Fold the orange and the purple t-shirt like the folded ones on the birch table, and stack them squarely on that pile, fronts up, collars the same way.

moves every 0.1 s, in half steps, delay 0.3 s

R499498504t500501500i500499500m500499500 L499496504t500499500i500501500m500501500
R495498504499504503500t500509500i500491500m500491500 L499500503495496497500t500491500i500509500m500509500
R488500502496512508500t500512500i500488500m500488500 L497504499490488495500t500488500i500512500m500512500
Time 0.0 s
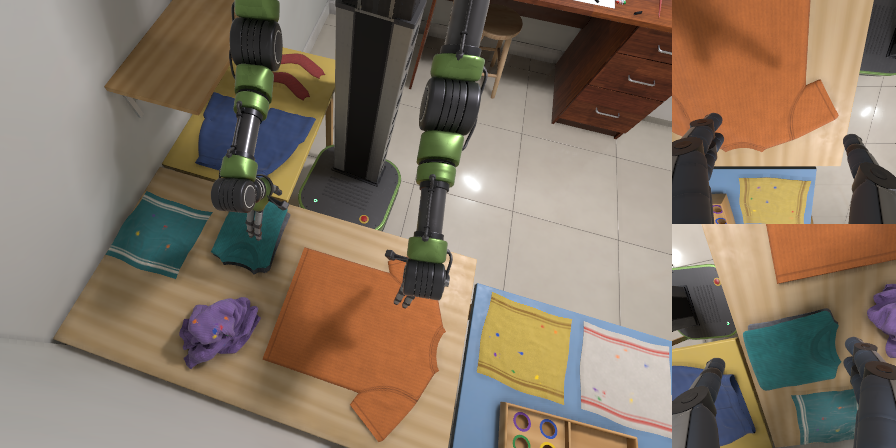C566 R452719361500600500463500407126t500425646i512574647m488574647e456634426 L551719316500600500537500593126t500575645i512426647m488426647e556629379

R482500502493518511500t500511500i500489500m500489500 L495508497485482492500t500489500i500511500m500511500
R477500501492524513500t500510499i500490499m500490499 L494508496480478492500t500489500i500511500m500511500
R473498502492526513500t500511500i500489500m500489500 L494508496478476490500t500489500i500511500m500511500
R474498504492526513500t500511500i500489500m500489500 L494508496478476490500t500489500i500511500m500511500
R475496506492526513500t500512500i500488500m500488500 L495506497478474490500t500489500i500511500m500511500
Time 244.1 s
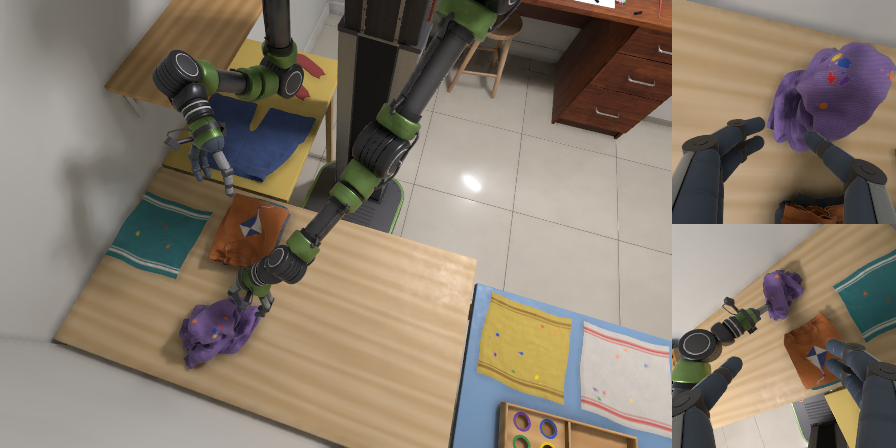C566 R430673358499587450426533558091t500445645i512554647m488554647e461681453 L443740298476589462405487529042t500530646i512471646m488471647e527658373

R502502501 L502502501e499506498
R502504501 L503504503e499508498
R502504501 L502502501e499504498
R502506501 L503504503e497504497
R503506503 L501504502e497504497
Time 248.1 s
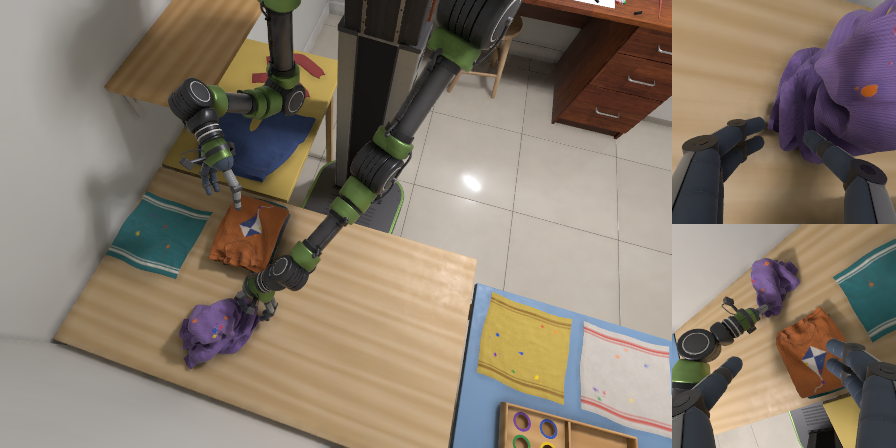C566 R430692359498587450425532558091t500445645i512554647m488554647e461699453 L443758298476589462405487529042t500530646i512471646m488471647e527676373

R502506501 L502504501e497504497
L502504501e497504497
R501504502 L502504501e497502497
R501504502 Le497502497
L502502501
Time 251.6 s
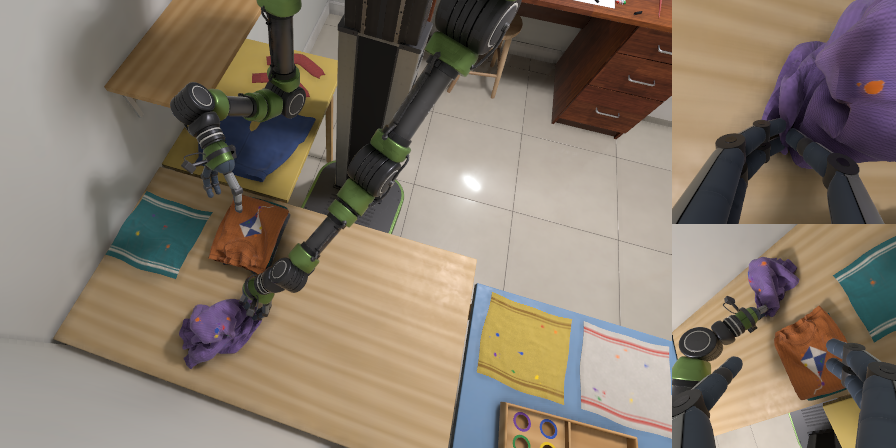C566 R430694359498587450425532558091t500445645i512554647m488554647e461702453 L442762298476589462405487529000t500509647i512493648m488495648e525677372

Lm500519490
hold
L504490501
L509478501
L515464500498498501500
L519454500496498501500
L521446500496498499500
L523442499496498499500
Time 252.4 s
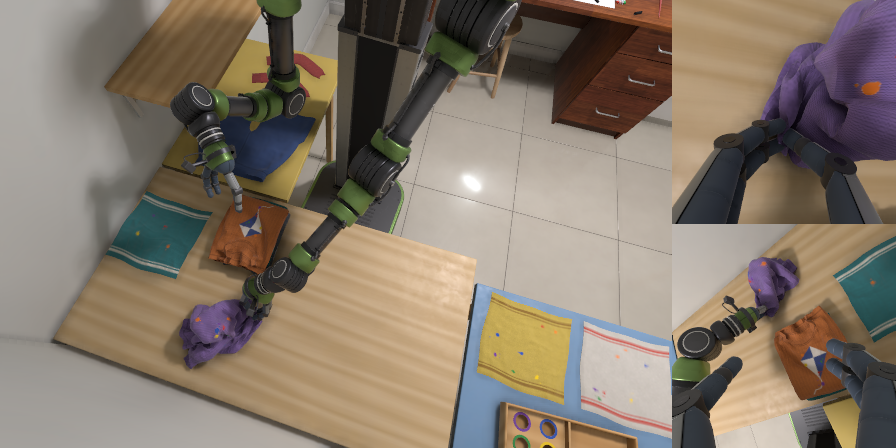C566 R430694359498587450425532558091t500445645i512554647m488554647e461702453 L442761298476589462405487529000t500506646i512493647m488495647e526678372

L524440497496498499500
L528438496494498500500
L530434495
L532432496494500500500
L534430496492500500500
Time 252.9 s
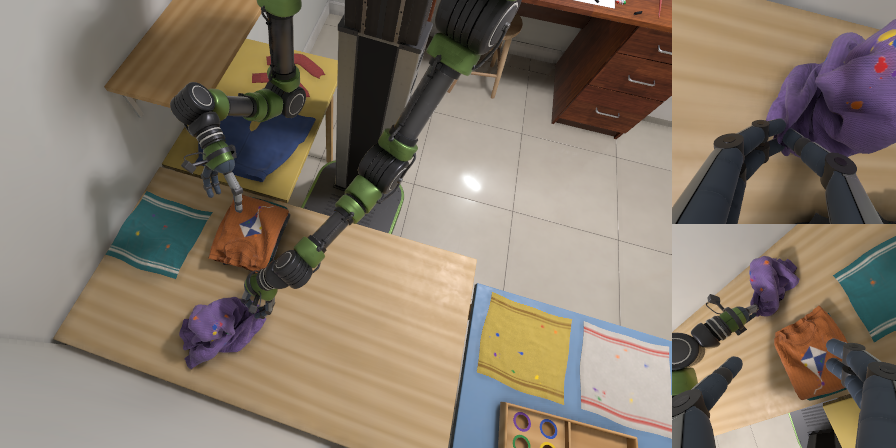C566 R430694359498587450425532558091t500445645i512554647m488554647e461702453 L446750297476588459405488528000t500506646i512493647m488495647e532685378

L534428496490500501500
L538428495488500502500
L542426493488500502500
L546426492485500500500
L548422492485500500500
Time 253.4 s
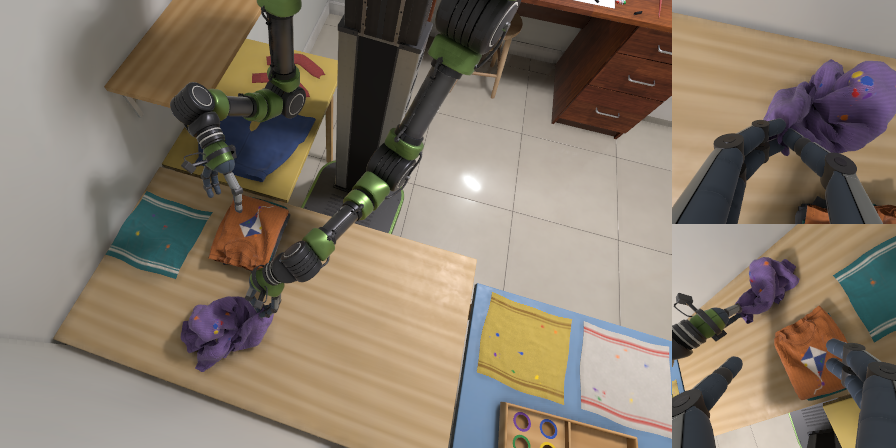C566 R430694359498587450425532558091t500445645i512554647m488554647e461702453 L452736296476586454405489529000t500506646i512493647m488495647e538690383

L550422493486500502500
L552422492486500502500
L552422492486500502500
L550420493484500503500
L550420493486500502500
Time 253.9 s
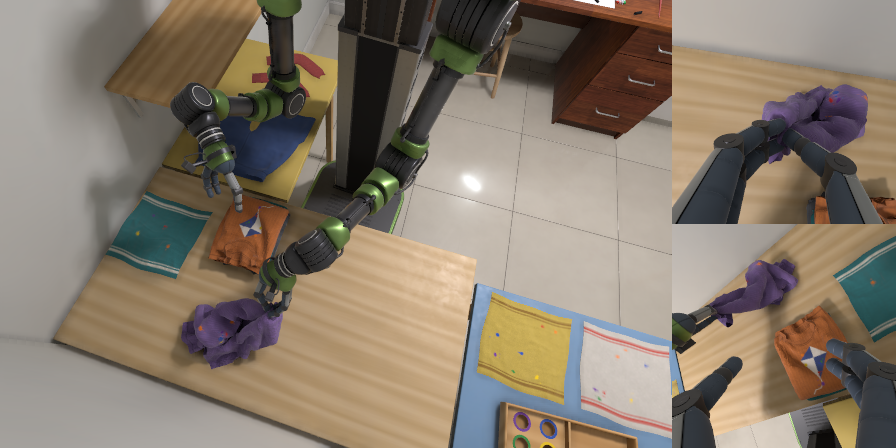C566 R430694359498587450425532558091t500445645i512554647m488554647e461702453 L462720294476581446405491530000t500506646i512493647m488495647e544693387

L551420495486500502500
L549418497486500502500
L548420500486502502500
L544420501487502504500
L545420503487502506500
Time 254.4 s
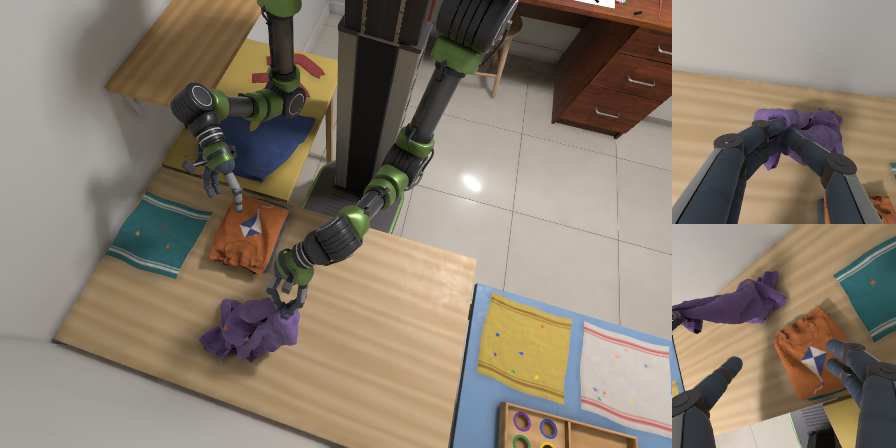C566 R430694359498587450425532558091t500445645i512554647m488554647e461702453 L472703292474574438405492531000t500506646i512493647m488495647e548695388

L544420505487502506500
L544422505489502505500
L542422508489504505500
L540424509489504505500
L539426511489502505500
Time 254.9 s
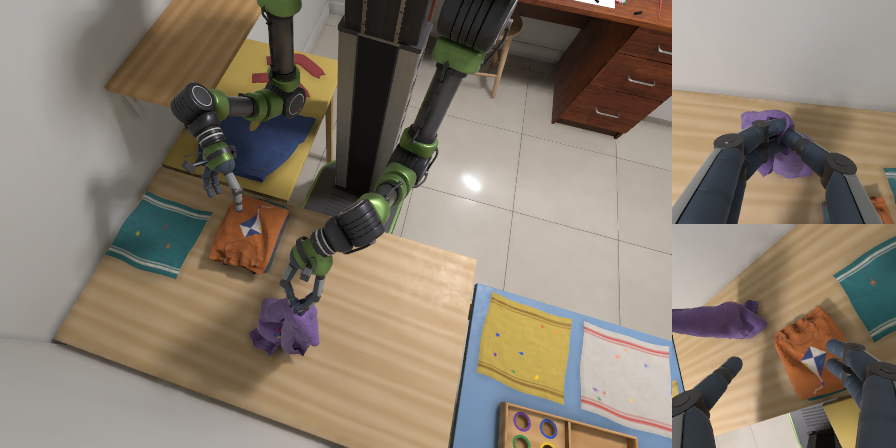C566 R430694358498587450425532558091t500445645i512554647m488554647e461702453 L482686292471567432406492533000t500506646i512493647m488495647e551695389

L540428513490502507500
L538432514492502507500
L536434514491502505500
L534438515491502505500
L531440513491502505500
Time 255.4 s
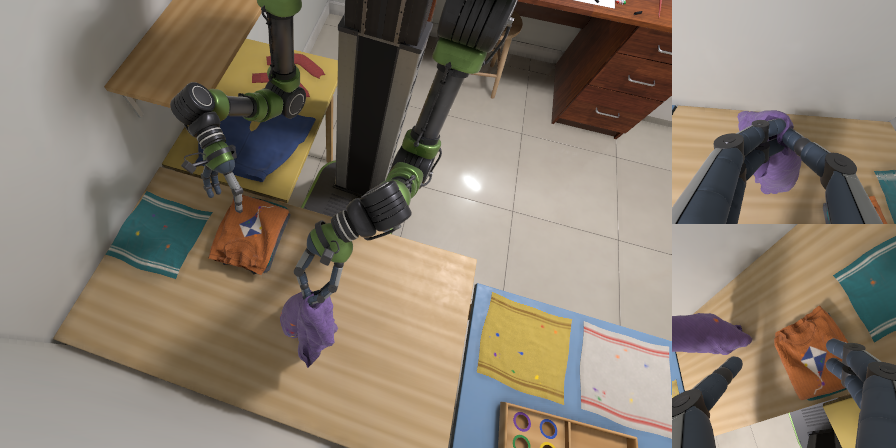C566 R430694358498587450425532558091t500445645i512554647m488554647e461702453 L490670293467560427407491535000t500506646i512493647m488495647e553695387

L529444514493502504500
L527446513493502504500
L525450513493502504500
L522456512493502504500
L516466512
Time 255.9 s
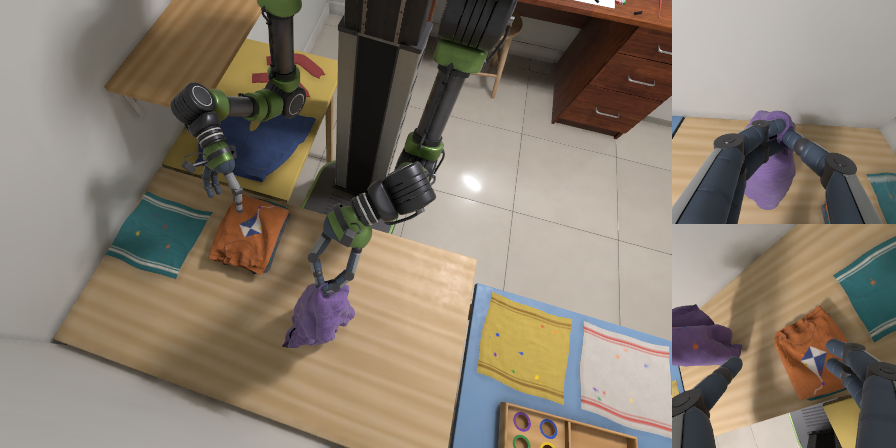C566 R430694358498587450425532558091t500445645i512554647m488554647e461702453 L497657296463554424408490538000t500506646i512493647m488495647e555694384

L511480507
hold
hold
hold
hold
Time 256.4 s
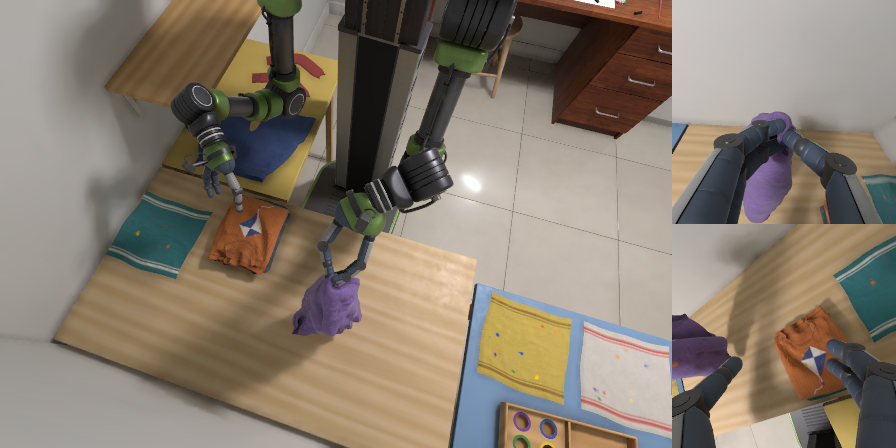C566 R430694358498587450425532558091t500445645i512554647m488554647e461702453 L501649298461550423409489539000t500506646i512493647m488495647e555693381

hold
L499498502
hold
hold
hold
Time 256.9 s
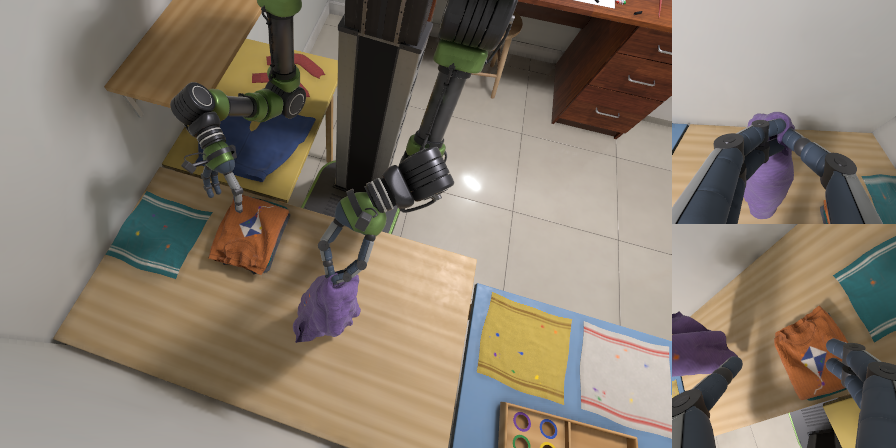C566 R430694358498587450425532558091t500445645i512554647m488554647e461702453 L501649298461550423409489539000t500506646i512493647m488495647e555693381

hold
hold
hold
hold
B501502501
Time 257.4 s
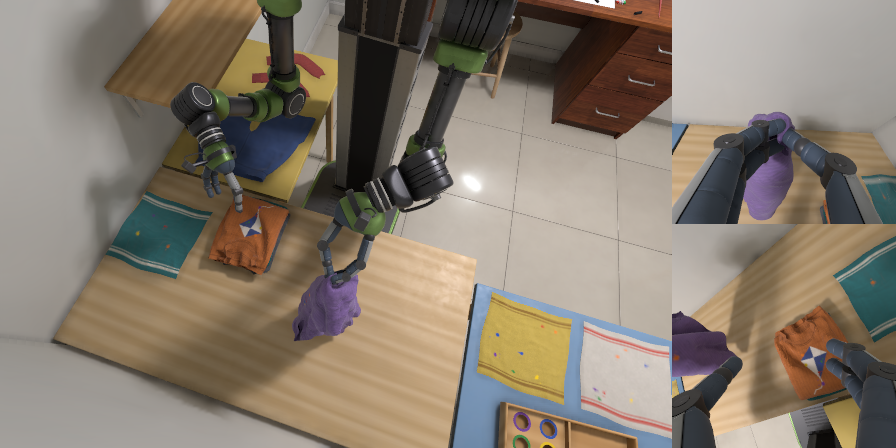C566 R430694358498587450425532558091t500445645i512554647m488554647e461702453 L501649298461550423409489539000t500506646i512493647m488495647e555693381

B503510503
B508524505
B512538508
B516549512
B518557514
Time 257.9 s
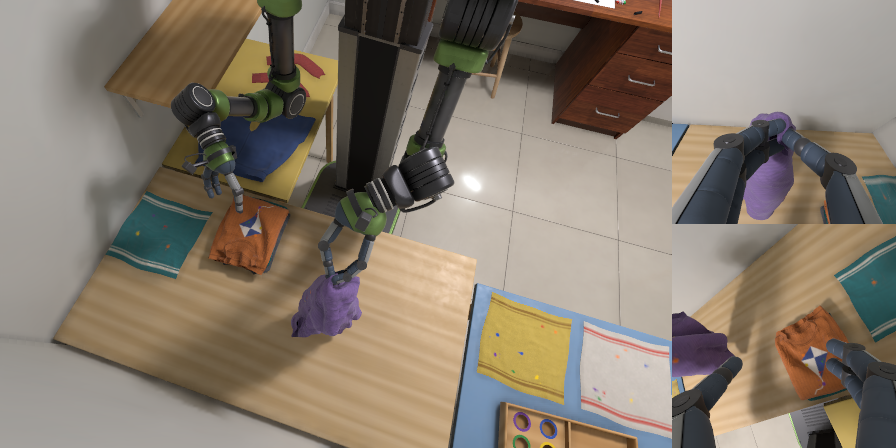C566 R431694358499587450425532558091t500445645i512554647m488554647e462702451 L502648298461550423408489539000t500506646i512493647m488495647e556693380

B520560515
B519559514
B517554513
B514546511
B511535509
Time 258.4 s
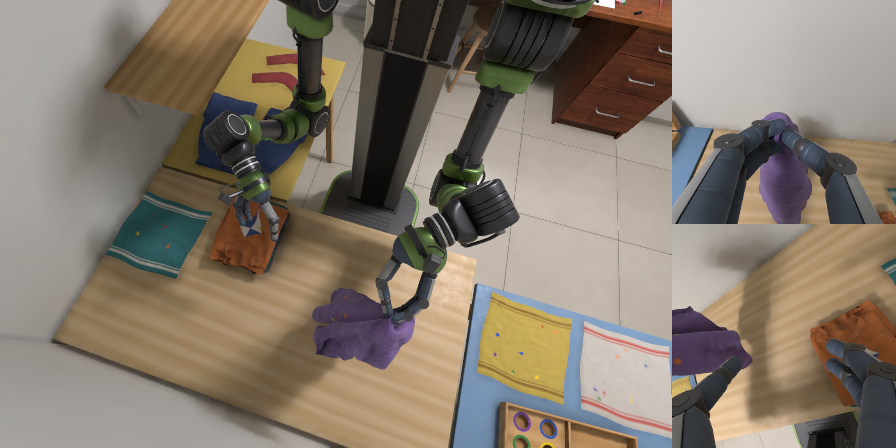C566 R457694336501587450423532555091t500445645i512554647m488554647e483702432 L530649279464550421407489535000t500506646i512493647m488495647e580693365

B507522506
hold
hold
L492496508
hold
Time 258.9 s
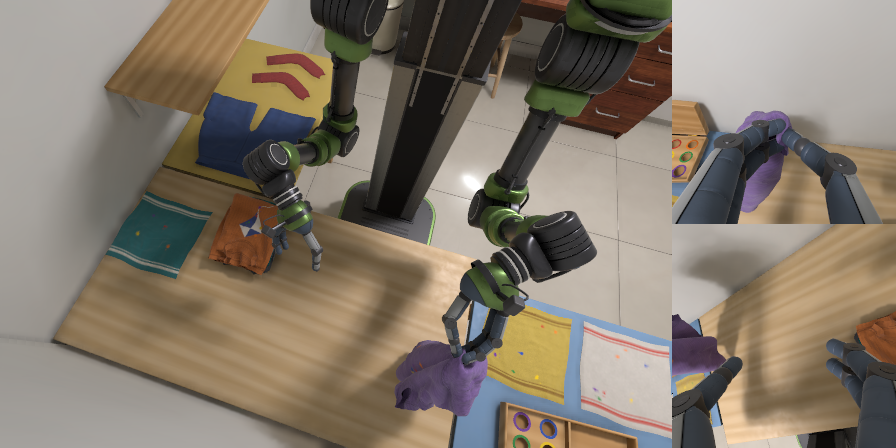C566 R480694320502587450421532552091t500445645i512554647m488554647e502702417 L555649265467550420406488532000t500506646i512493647m488495647e601693353

hold
hold
hold
hold
hold
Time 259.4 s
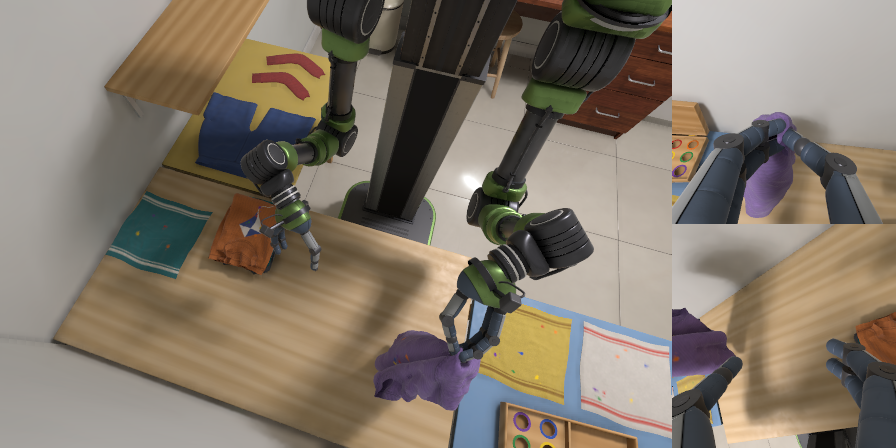C566 R479694321503587450421532552091t500445645i512554647m488554647e502702417 L553649266467550420406489531000t500506646i512493647m488495647e601693353

hold
hold
hold
hold
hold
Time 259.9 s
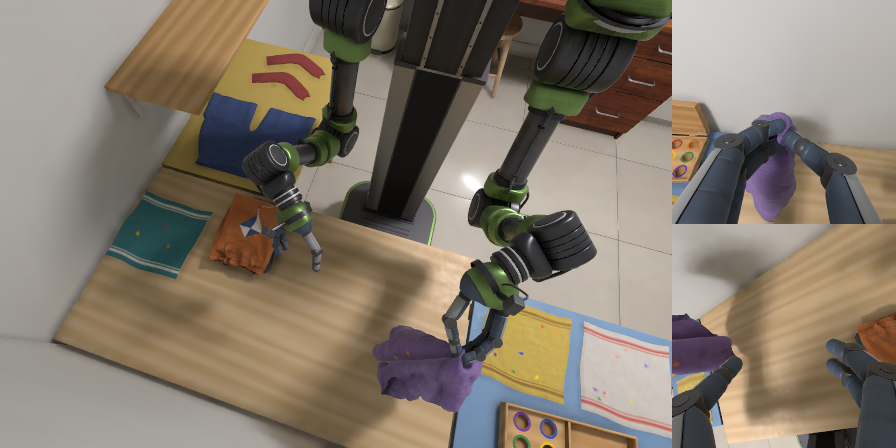C566 R479694320503587450421532552091t500445645i512554647m488554647e502702417 L554649266467550420406489531000t500506646i512493647m488495647e602693353

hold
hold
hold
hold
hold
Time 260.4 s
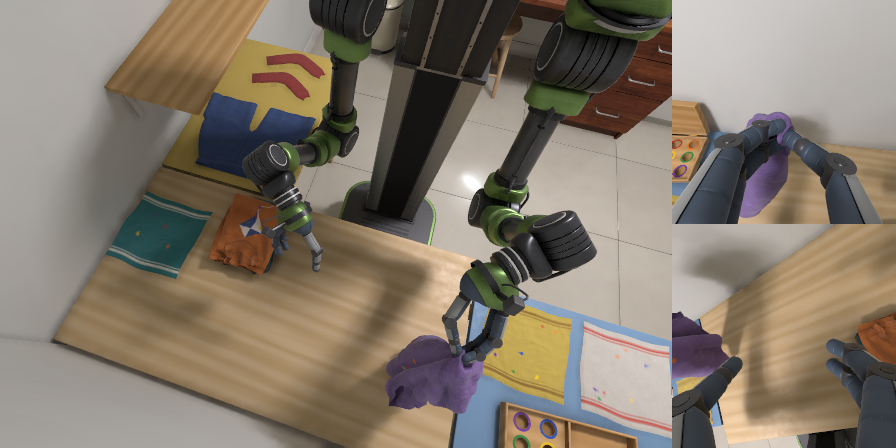C566 R479694320503587450421532552091t500445645i512554647m488554647e502702417 L554649266467550420406489531000t500506646i512493647m488495647e602693353

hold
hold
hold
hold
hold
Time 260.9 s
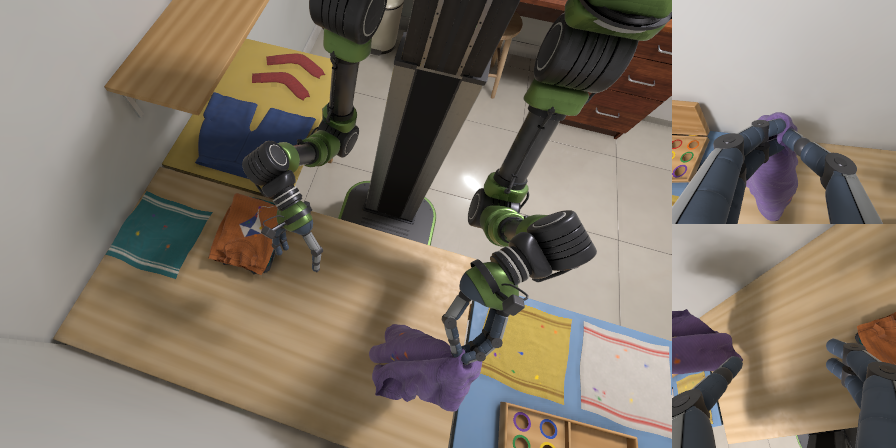C566 R479694320503587450421532552091t500445645i512554647m488554647e502702417 L554649266467550420406489531000t500506646i512493647m488495647e602693353

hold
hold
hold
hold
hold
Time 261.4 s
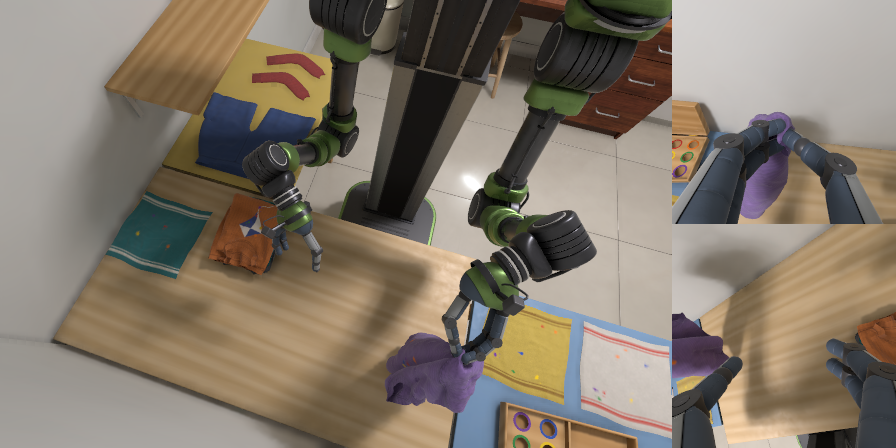C566 R479694320503587450421532552091t500445645i512554647m488554647e502702417 L554649266467550420406489531000t500506646i512493647m488495647e602693353

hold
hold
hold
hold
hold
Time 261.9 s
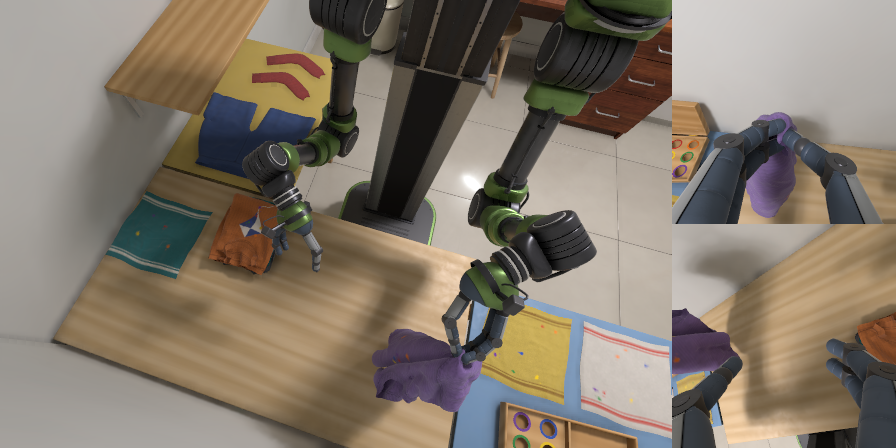C566 R479694320503587450421532552091t500445645i512554647m488554647e502702417 L554649266467550420406489531000t500506646i512493647m488495647e602693353

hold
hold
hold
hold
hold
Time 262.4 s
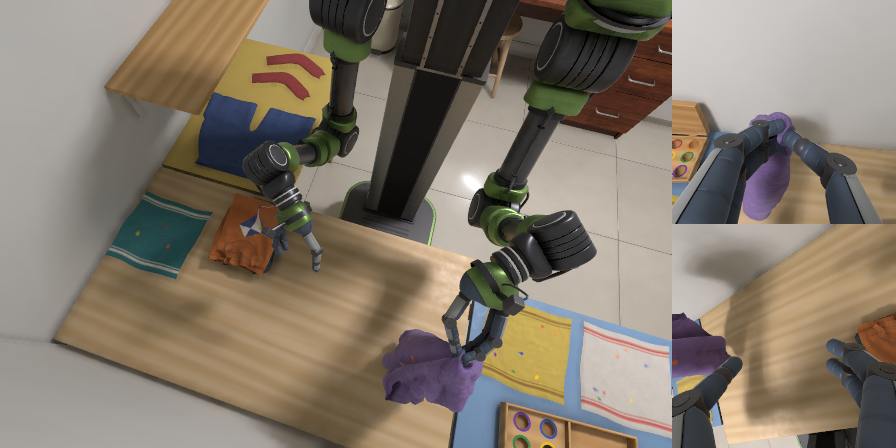C566 R479694320503587450421532552091t500445645i512554647m488554647e502702417 L554649266467550420406489531000t500506646i512493647m488495647e602693353

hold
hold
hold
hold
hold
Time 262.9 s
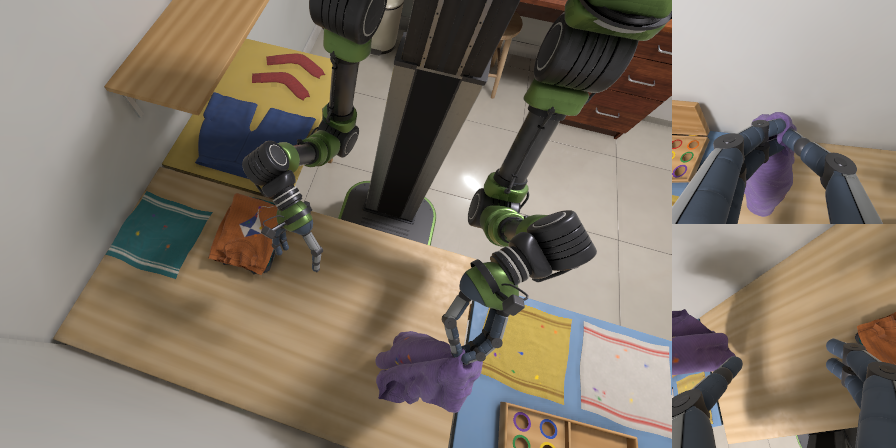C566 R479694320503587450421532552091t500445645i512554647m488554647e502702417 L554649266467550420406489531000t500506646i512493647m488495647e602693353

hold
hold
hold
R502496500494496501500t500498500i500502500m500501500 L499498504
R503492497490492502500t500490500i500510500m500510500 L497496507
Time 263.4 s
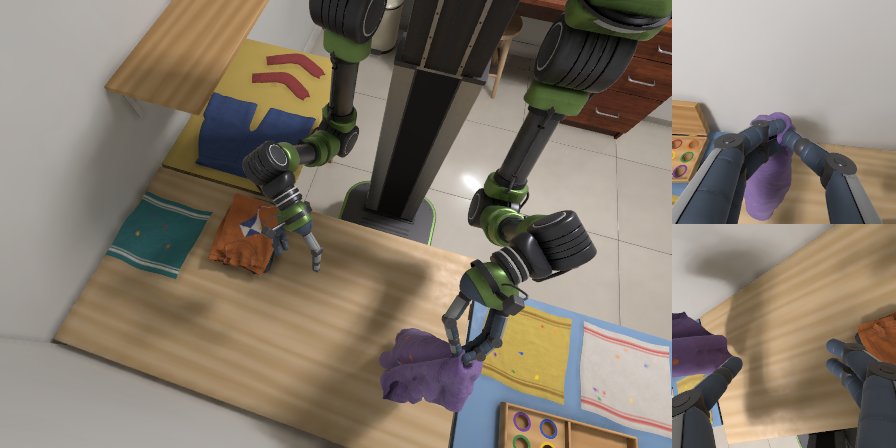C566 R479694320503587450421532552091t500445645i512554647m488554647e502702417 L554649266467550420406489531000t500506646i512493647m488495647e602693353

R505490497486490503500t500487500i500513500m500513500 L496496509
R505488495482488502500t500489500 L496496511
R505488495480486502500 L494496511
R507488492478484503500 L494494511498500502500
R507486492479484505500 L493494514
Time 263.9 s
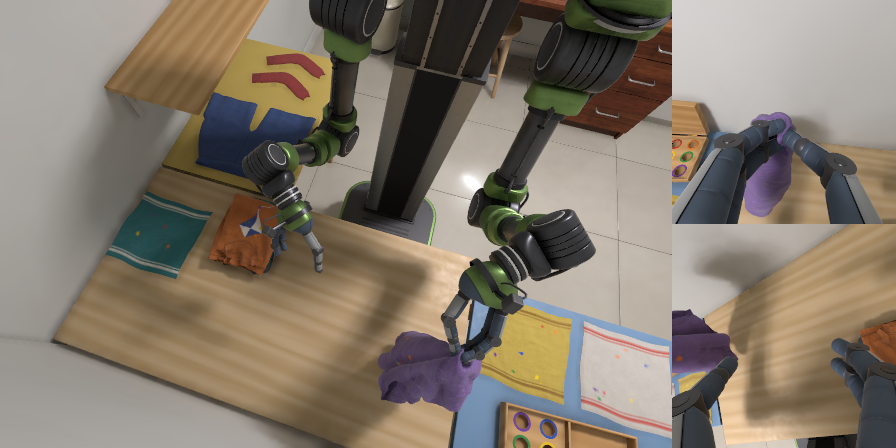C566 R480693320503584447419533548107t500437646i512562647m488562647e502702417 L554648266467550420406489531000t500506646i512493647m488495647e601693353

R506486490477482505500 L493494514
R506484490474482504500 L491494514
R508484490472480504500 L491494514500498502500
R508484488472480504500 L491496514
R508484488472478504500 L491494514
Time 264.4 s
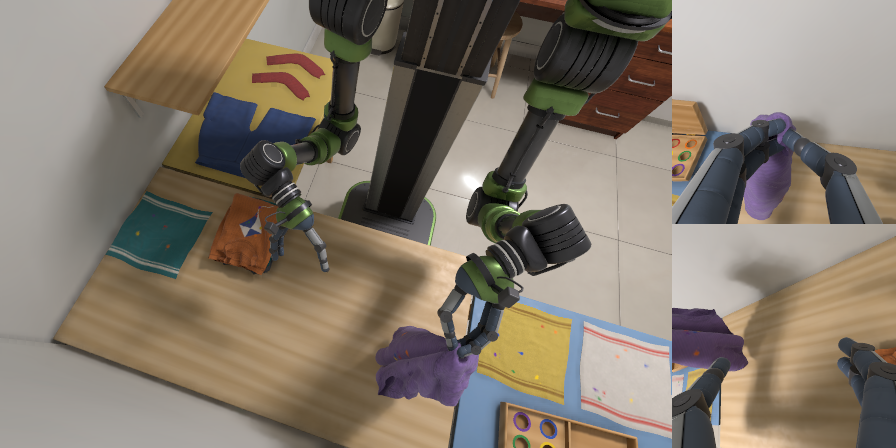C566 R481691317508575435413537533118t500431645i512567647m488567647e503702419 L552648269467549420406488531000t500506646i512493647m488495647e601694354

R508484488472478504500 L491494516
R508482488470478504500 L489494517498500502500
R508482488469478507500 L491494516
R507480486468478505500 L491494516
R507482486468478505500 L491492516
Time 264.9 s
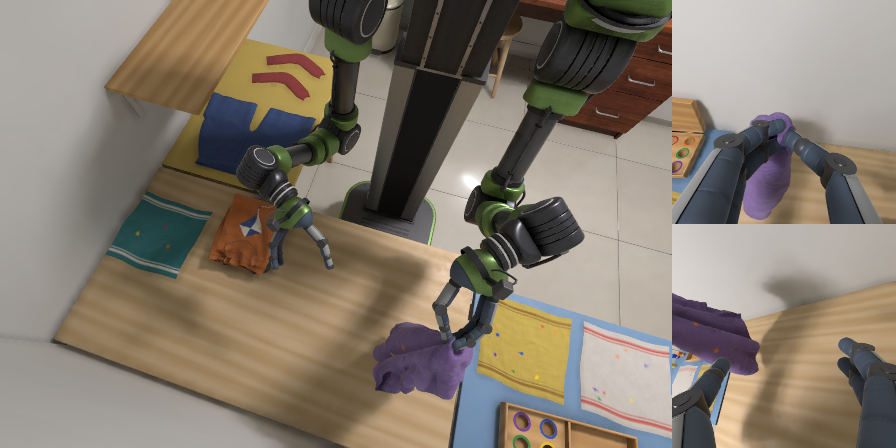C566 R482687314517561423409539511118t500431645i512567647m488567647e503702419 L550647271467549419406487531000t500506646i512493647m488495647e600694355

R507482486470478504500 L489494517
R508482488470478504500 L489494517498500502500
R508482488471478506500 L491494516
R507482486470478504500 L491494514498498502500
R509482486470478504500 L491494514
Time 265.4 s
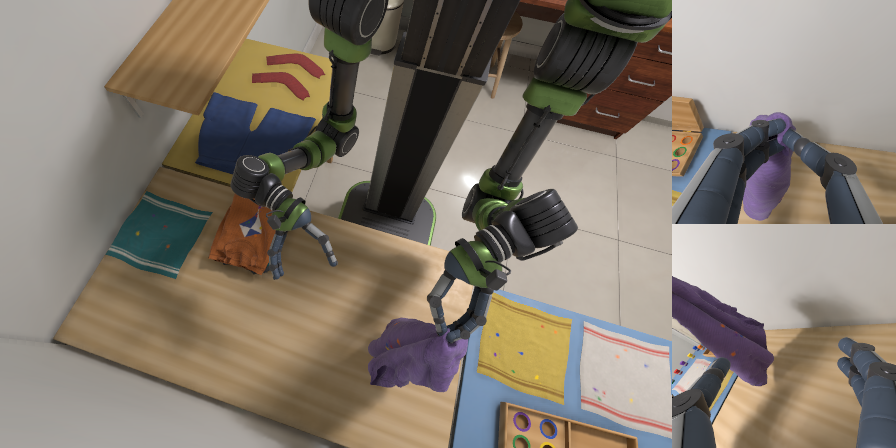C566 R484683311528543414407535487118t500431645i512567647m488567647e501702417 L548646274467549419406487531000t500506646i512493647m488495647e599694357

R509484486470478504500 L491494514
R508484488473480506500 L491494516
R508486488475480506500 L493494514500500502500
R508484488475482506500 L493494514
R508486488476482503500 L493494514498500502500
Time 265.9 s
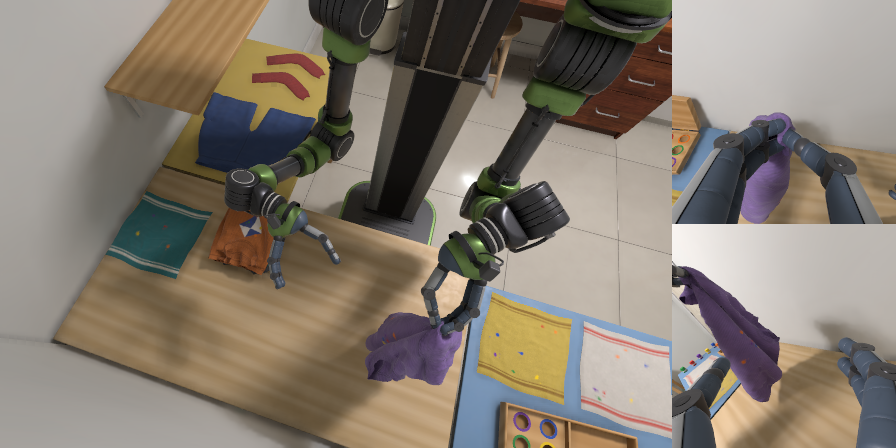C566 R486679307541526413410527465118t500431645i512567647m488567647e498701413 L545645277467548419406486530000t500506646i512493647m488495647e598695358

R506486489476484503500 L493496514
R506486490478484503500 L494496511
R507486492480486504500 L494496511
R505488493484486503500 L496496509
R505490493486488503500 L496496509500500502500
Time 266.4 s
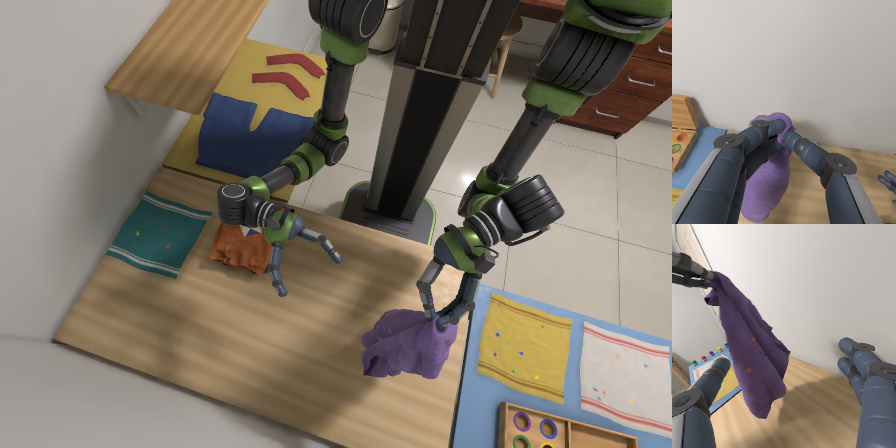C566 R487676305552511416415516450118t500431645i512567647m488567647e494700408 L543644279467547418406485530000t500506646i512493647m488495647e597695359

R503492495490492502500
hold
hold
hold
hold
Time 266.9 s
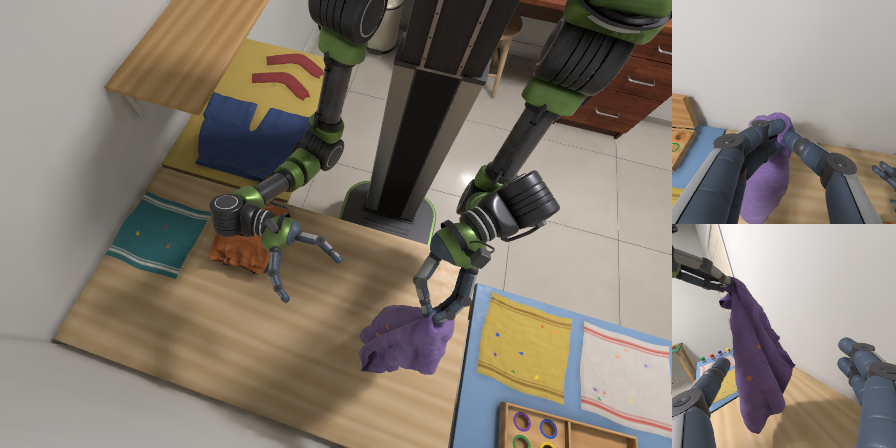C566 R488674303560502420420508440118t500431645i512567647m488567647e491698403 L542644281466547418406484530000t500506646i512493647m488495647e596695360

hold
L502498502
hold
hold
L503498503
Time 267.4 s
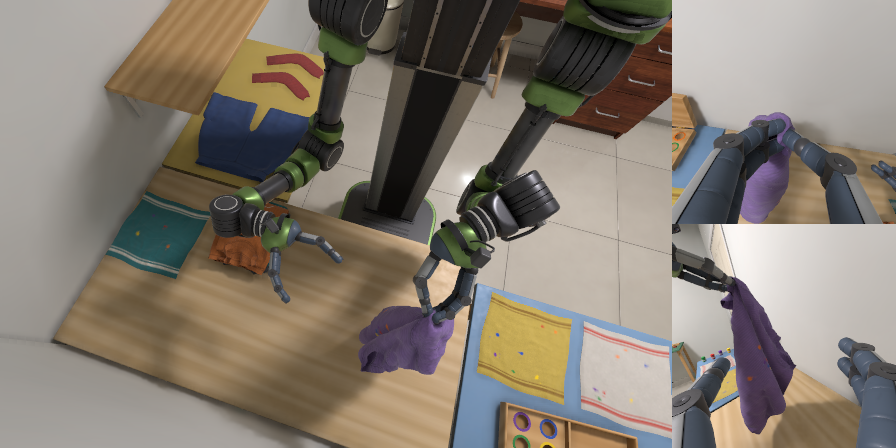C566 R488674303560502420420507440118t500431645i512567647m488567647e490698403 L542644281466547418406484530000t500506646i512493647m488495647e596695360

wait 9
R499510496510502498500t500507500i500494500m500493500 L504498501
R497520488519502494500t500512500i500489500m500488500 L507498503498504500500
R496528482527504492500t500512500i500489500m500488500 L509498502498506500500
R496530482531504491500t500511500i500490500m500490500 L509498502500508500500
R496532482533504491500t500506500i500496500m500496500 L509496502500508500500
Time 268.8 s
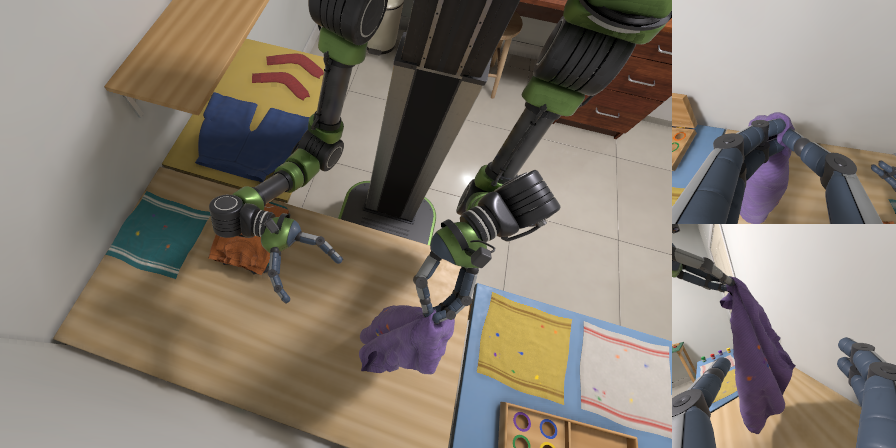C566 R488674302560503420420508440115t500433646i512565647m488565647e490698403 L542644281466547418406484530000t500506646i512493647m488495647e596695360

R497534484534504488500t500502500m500498500 L509496502500508500500
R497534484534504488500t500505500i500497500m500496500 L509498502500508502500
R497536486536504488500t500513500i500490500m500489500 L511498502500510502500
R497536486538504488500t500502500i500499500m500498500 L513498501498510502500
R497536486538504488500t500496500i500501500m500502500 L513496501498510500500
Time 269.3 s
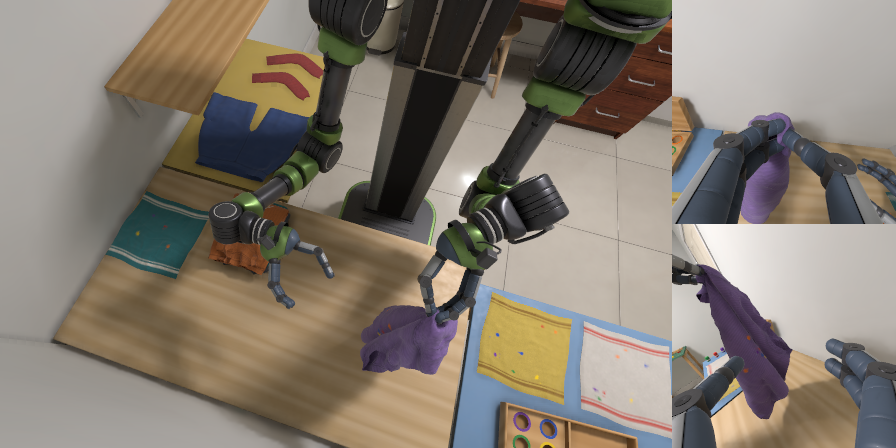C566 R487681298559516421420526446088t500447646i512553647m488552647e490698401 L544643281462547420407484535000t500506646i512493647m488495647e598695359

R499536488538504488500 L511498502500510500500
R500536490540506487500 L511496502500512502500
R500538492540506487500 L511498502500512502500
R500536492542504485500 L513496501498512502500
R503536493542504485500 L513498503500512500500
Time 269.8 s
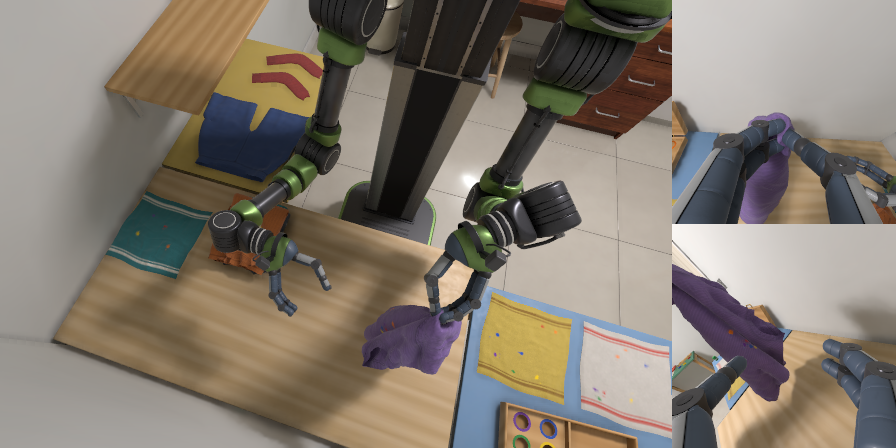C566 R486690295559532426422547458083t500449646i512550647m488550647e488697398 L546643281456546423410484541000t500506646i512493647m488495647e600695358

R503534495542504485500 L515496503500512500500
R505534497542504485500 L513496501500512502500
R503534497542506485500 L515496501498514502500
R506532499544504484500 L513498501498514502500
R506530499544506484500 L515498503498514500500
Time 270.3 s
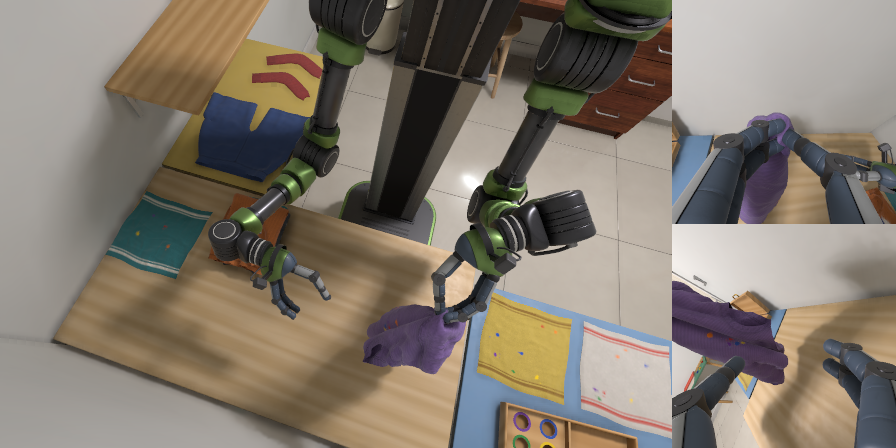C566 R486698293561547436427565478085t500448646i512551647m488550647e487696396 L548643281449546427414483549000t500506646i512493647m488495647e602694356

R508528500543504482500 L513498503500514502500
R508528500543506482500 L515496503500514502500
R509526502543504482500 L513496501500514502500
R511522502543504482500 L515496501500514500500
R511520504545504482500 L513496501500514500500
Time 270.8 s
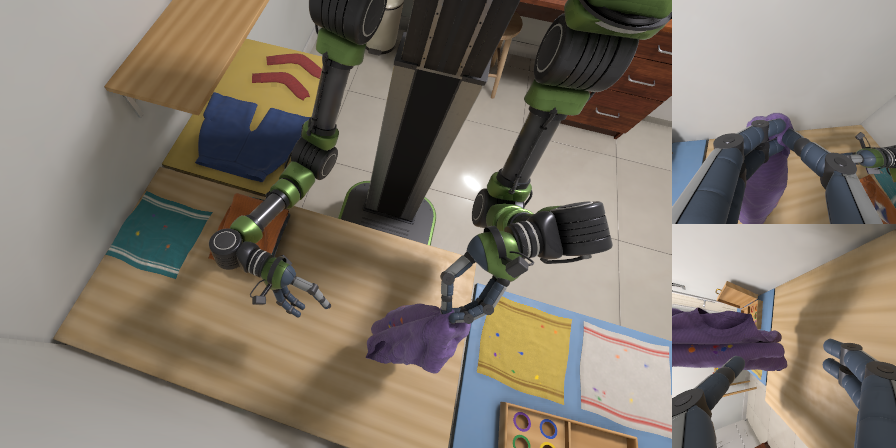C566 R487705293566557451436577504085t500448646i512551647m488550647e486695393 L550642281442545432420482557000t500506646i512493647m488495647e605694354

R511518504545506482500 L515496501498514500500
R511516504543506482500 L513498501498514502500
R511516504543506482500 L515498501500514502500
R513512503541506481500 L513498503500514502500
R513512501543506480500 L513496501500514502500
